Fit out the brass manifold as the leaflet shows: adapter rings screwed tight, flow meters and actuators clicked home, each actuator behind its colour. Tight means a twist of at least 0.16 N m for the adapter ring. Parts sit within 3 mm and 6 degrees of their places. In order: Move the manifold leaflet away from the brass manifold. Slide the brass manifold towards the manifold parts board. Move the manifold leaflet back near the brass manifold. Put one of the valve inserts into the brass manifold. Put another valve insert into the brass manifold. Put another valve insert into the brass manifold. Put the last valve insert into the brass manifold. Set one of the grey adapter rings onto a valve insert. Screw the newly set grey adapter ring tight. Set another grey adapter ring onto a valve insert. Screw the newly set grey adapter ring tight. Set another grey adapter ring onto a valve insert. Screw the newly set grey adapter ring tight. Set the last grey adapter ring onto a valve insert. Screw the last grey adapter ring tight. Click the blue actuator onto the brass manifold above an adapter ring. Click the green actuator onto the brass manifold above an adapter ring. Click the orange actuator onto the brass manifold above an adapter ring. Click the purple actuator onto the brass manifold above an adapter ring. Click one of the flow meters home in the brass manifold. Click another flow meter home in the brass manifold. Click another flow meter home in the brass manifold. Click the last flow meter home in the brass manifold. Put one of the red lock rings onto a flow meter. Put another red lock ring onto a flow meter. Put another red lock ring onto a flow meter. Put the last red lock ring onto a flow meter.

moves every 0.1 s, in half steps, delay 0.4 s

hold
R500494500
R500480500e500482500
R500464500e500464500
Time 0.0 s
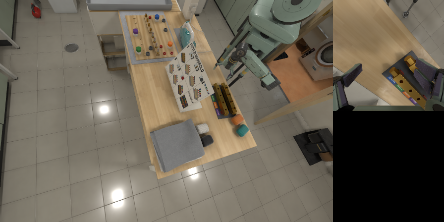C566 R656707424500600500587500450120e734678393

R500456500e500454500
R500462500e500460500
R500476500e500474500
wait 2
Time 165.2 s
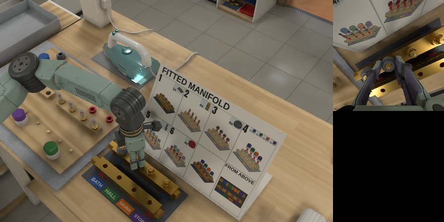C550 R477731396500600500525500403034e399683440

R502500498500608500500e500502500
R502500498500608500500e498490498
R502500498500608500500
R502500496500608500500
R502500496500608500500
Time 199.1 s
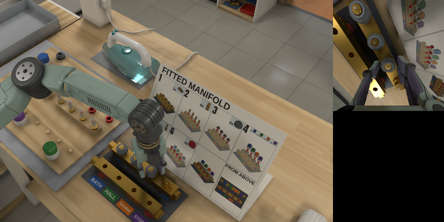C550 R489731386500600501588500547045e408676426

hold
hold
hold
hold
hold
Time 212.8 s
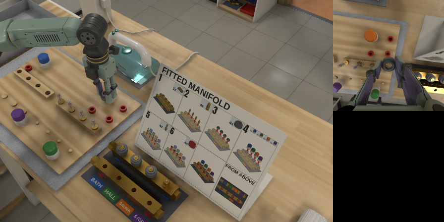C550 R453710441500600500586501448034e364668453

R568502408500470498500
R570506408498468498500e584514452
R570508408498468498500e584524450
R568512410500468500500e578518440
R568514408500468500500
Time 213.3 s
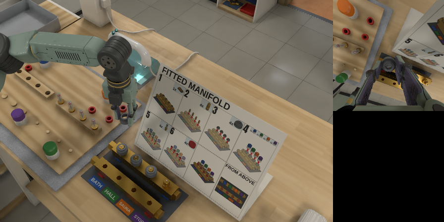C550 R470709417500600501596500473034e384668443

R568516408500466498500
R566524412500464498500
R562532418500464498500
R552538432500468498500
R534540454502478498500
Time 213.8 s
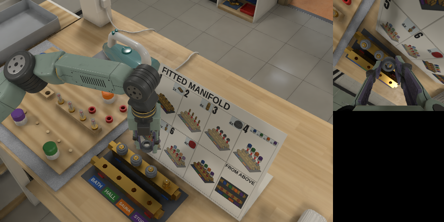C550 R488712393499600500600501502034e405671427

R516532480500488498500
R506516494500494498500
hold
hold
hold
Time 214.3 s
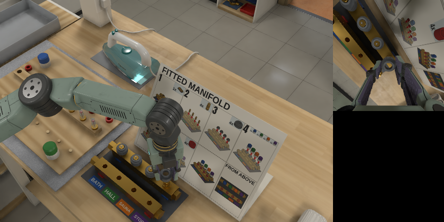C550 R500721376499600501596500528034e418676410

R500510500
R498524500
R498532500
R500532500
R500526500
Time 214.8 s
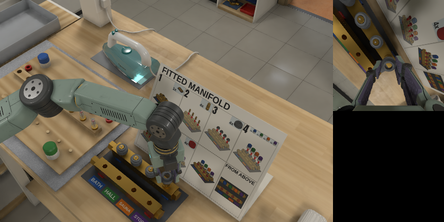C550 R501722375500600500596500529034e418676410

R500520500
hold
hold
R502504500500542500500
R502504500500586500500
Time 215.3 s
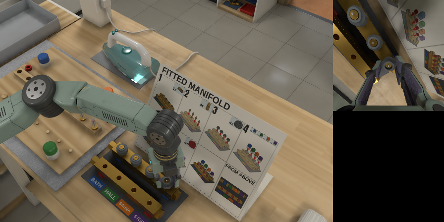C550 R500729375500600500596500529034e419679412

R502504500500608500500
R502504500500610500500
R502504500500608500500
R502504500500608500500
R502504500500612500500
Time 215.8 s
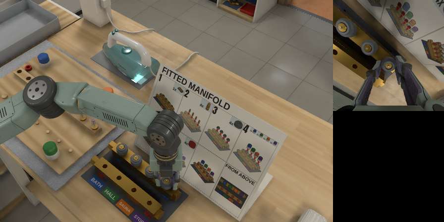C550 R500730375500600500600500492034e419680412

R502504500500610500500
R502504500500610500500
R502504500500610500500
R502504500500610500500
R502504498500610500500
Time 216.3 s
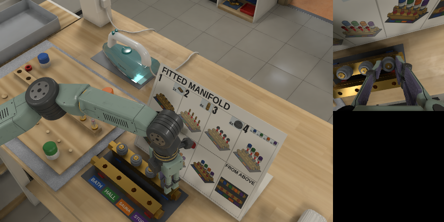C550 R500730375500600500551500414034e420683413

R502504498500612500500
R502504498500608500500
R502504498500610500500
R502504498500608500500
R502504498500610500500
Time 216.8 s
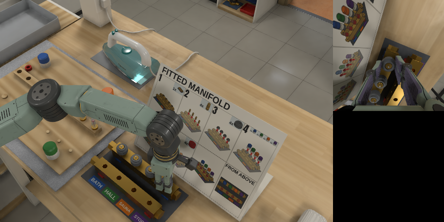C550 R500730376500600500458500409034e420685413

R500504498500610500500
R500504498500610500500
R500504498500612500500
R500504498502610500500
R500504498502612500500
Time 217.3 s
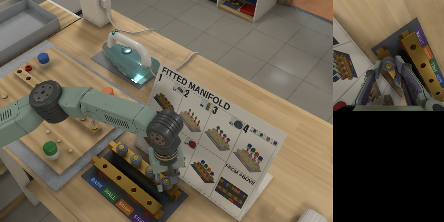C550 R501730376500600500402500482034e420687413

R500504498500608500500
R500504500500610500500
R500504500500610500500
R500504500500604500515
R500504500500570500511
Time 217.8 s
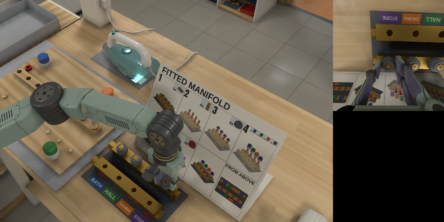C550 R501730375500600500429500571034e421688413

hold
hold
R500500500500494500500
R500500500500456500500
R500500500500416500500
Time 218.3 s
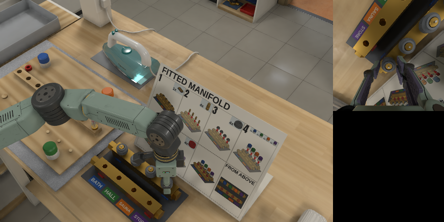C550 R501730375500600500499500600045e421689414

R500498500500392500500
R500500500500390500500
R500500500500388500500
R500500500500390500500
R500500500500390500500
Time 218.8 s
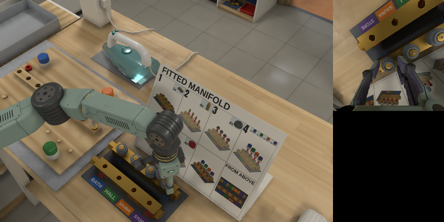C550 R501730375501600500461500592045e421689414

R500500500500388500500e500502500
R500500500500390500500
R500500500498388500500
R500500500500390498500
R500500500500388500500
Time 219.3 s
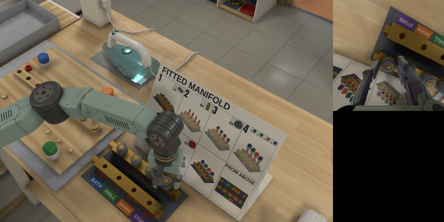C550 R501730375500600501402500518045e421687413

R500500500500390500500
R500500500500390500500
R500500500500388500500
R500498500500388500500
R500498500500388500500
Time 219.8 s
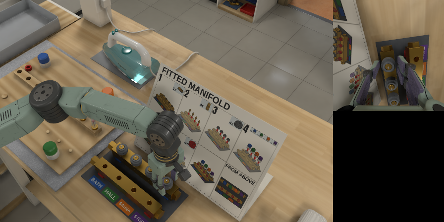C550 R501730375500600500431500428045e420687413

R500500500500388498500
R500502500500388500500
R500500500500388500500
R500498500500390500500
R500498500500388500500
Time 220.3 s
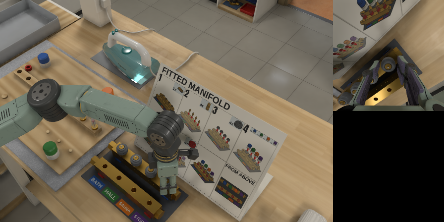C550 R501730375500600500523500403045e420684413

R500500500500388500500
R500500500500394500500
R500500500500434500500
R500500500500474498500
hold
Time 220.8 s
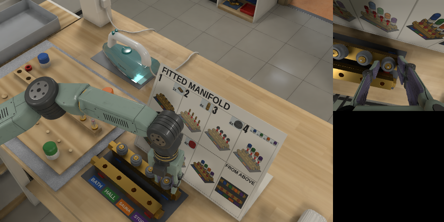C550 R501730375500600500594500466045e419682413

R500500500500500500479
hold
R500500500
hold
hold
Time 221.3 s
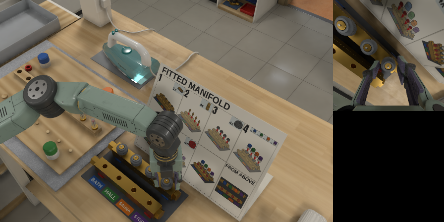C550 R501730375501600500600499505045e419680413

hold
hold
hold
hold
hold
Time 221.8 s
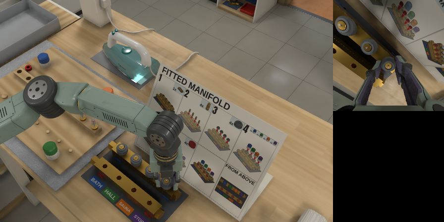C550 R500730375500600500600500505034e419680412

R500500502500544500500
R500500502500588500500
R502500502500610500500
R502500500500612500500
R502500500500610500500
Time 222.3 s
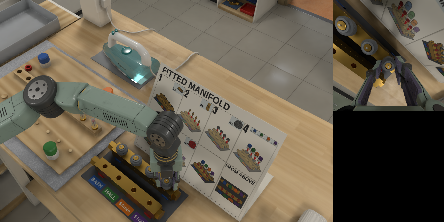C550 R500730375500600500600500503034e419680412

R502500500500614500500
R502500500500612500500
R502500500500612500500
R502500500500612500500
R502500500500612500500
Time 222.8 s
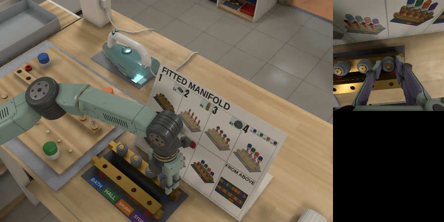C550 R500730375500600500560500420034e419683413

R502500500500612500500
R502500498500612500500
R502500498500614500500
R502500498500614500500
R502500498500612498500
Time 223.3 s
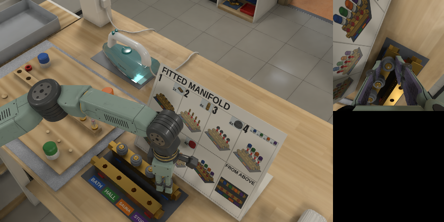C550 R500730376500600500466500406034e420685414

R502500498500610498500
R502500498500612500500
R500500498500612500500
R500500498500610500500
R500500498500614500500
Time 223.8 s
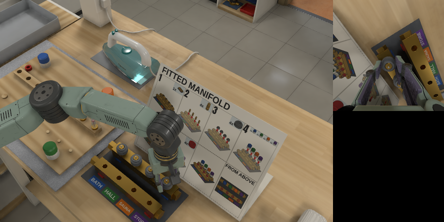C550 R500730376500600500402500478034e420687414

R500500498500612500500
R500500498500612500500
R500500498500614500500
R500500498500604500515
R500500498500568500511
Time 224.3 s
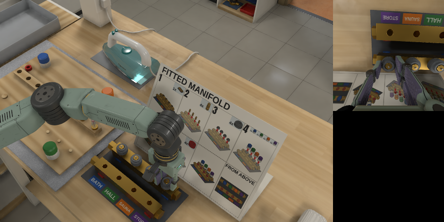C550 R501730376500600500428500569034e421688413

R500500500500526500500
hold
R500500502500492500500
R500500500500456500500
R500500500500416500500
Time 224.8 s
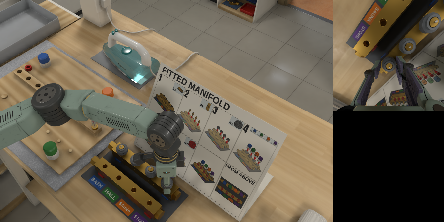C550 R501730375500600500499500600043e421689413

R500500500500394500500
R500500500500390498500
R500500500500388498500
R500500500500388500500
R500500500498388500500e498502502
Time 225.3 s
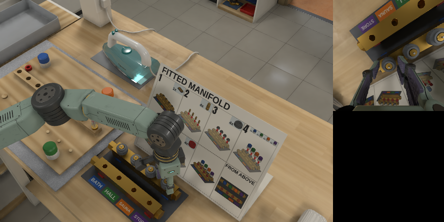C550 R501730375500600500461500592045e421689413

R500500500500390500500
R500500502500388500500
R500498500500390500500
R500500500500388500500
R500500500500390500500
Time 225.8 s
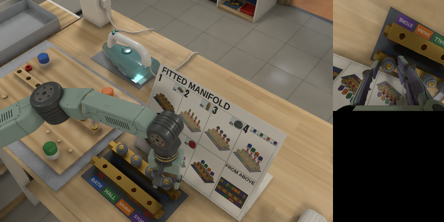C550 R501731375500600500402500518045e421688413

R500500500500388500500
R500500500500390500500
R500500500500390500500
R500500500500388498500
R500500500500388498500
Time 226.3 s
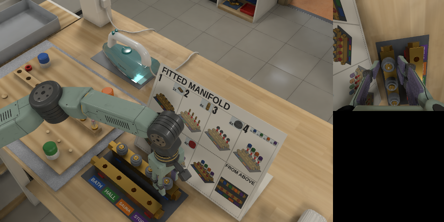C550 R501730375500600500431500427045e421687413

R498500500500388500500
R500500500500390500500
R500500500500388500500
R500500500500388500500
R500500500500390500500
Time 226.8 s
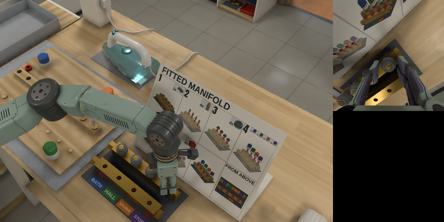C550 R501730375500600500523500403045e420684413

R500500500500390500500
R500500500498396500500
R500498500500434500500
R500500500500472500500
hold
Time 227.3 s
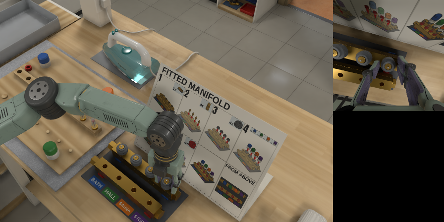C550 R501731375500600501594500466045e419682413

R500500500500500500479
hold
hold
hold
hold
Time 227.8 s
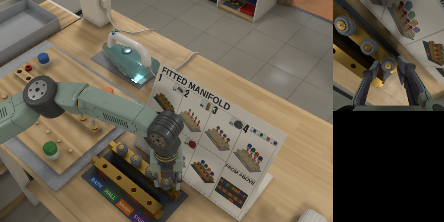C550 R501730375500600500600500505045e419680412

hold
hold
hold
hold
hold
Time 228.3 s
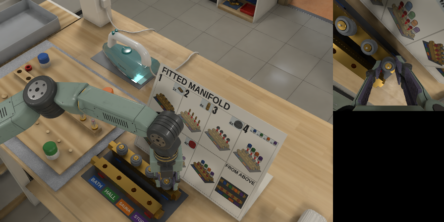C550 R500730375500600500600500505034e419680412

R502500500500544500500
R502500500500588500500
R502500500500612500500
R502500500500612500500
R502500500500614500500
R502500500500614500500
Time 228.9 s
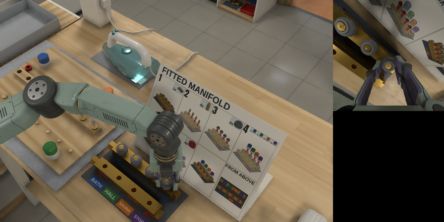C550 R500730375500600500600500495034e419681412

R502500500500612500500
R502500500500612500500
R502500500500612500500
R502500500500614500500
R502500498500614500500
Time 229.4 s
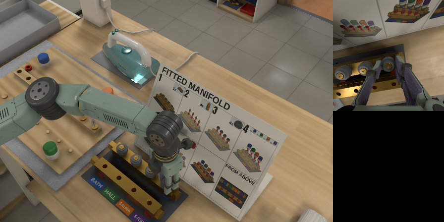C550 R500730375500600500551500414034e419683413

R502500498500614500500
R502500498500612500500
R502500498500614500500
R502500498500612500500
R502500498500614500500
